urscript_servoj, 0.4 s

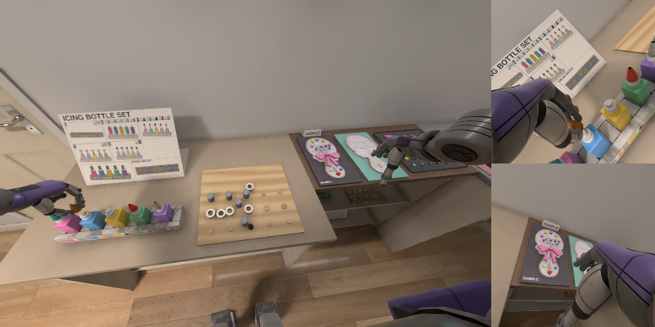R joints 110 104 -110 127 50 -64 62, 332 -450 1062, 0 0 -100, 88 -48 0, 96, tips 15 -12 123, 21 106 124, 4 106 125, -13 107 122. L joints 90 91 -107 96 104 -30 -26, 384 456 978, 0 0 -100, -94 35 0, 11, tips 15 -34 124, 25 -58 125, 6 -61 126, -10 -43 55. Torso joints 536. Base. Camera 85 -12 1429, 65 -10 -75, -15 -99 0
servoj([1.9181, 1.8221, -1.9273, 2.2186, 0.8783, -1.1131, 1.0734]) # right
rq_move(0) # right
set_thumb([0.015, -0.012, 0.123]) # right
set_index([0.021, 0.106, 0.124]) # right
set_middle([0.004, 0.106, 0.125]) # right
set_ring([-0.013, 0.107, 0.122]) # right
servoj([1.5751, 1.5853, -1.8730, 1.6838, 1.8145, -0.5208, -0.4572]) # left
rq_move(226) # left
set_thumb([0.015, -0.034, 0.124]) # left
set_index([0.025, -0.058, 0.125]) # left
set_middle([0.006, -0.061, 0.126]) # left
set_ring([-0.010, -0.043, 0.055]) # left
set_torso([0.536])
set_base([0.000, 0.000, 0.0000])

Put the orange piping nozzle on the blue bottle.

servoj([1.9180, 1.8215, -1.9272, 2.2189, 0.8778, -1.1140, 1.0739]) # right
servoj([1.5565, 1.5750, -1.8851, 1.6608, 1.8416, -0.4911, -0.4815]) # left
rq_move(255) # left
set_thumb([0.017, -0.044, 0.120]) # left
set_index([0.023, -0.052, 0.124]) # left
set_middle([0.005, -0.054, 0.122]) # left
set_ring([-0.010, -0.042, 0.056]) # left
